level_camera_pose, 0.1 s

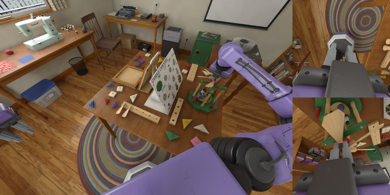R 415 427 476, 30 92 26, -67 1 75, 11. L -444 376 131, 0 100 0, 61 0 80, 27. Base. Camera 1428, 0 79 62, 100 0 0
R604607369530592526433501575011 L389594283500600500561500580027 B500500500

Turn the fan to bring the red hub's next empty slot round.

R603607370535591520450500587007
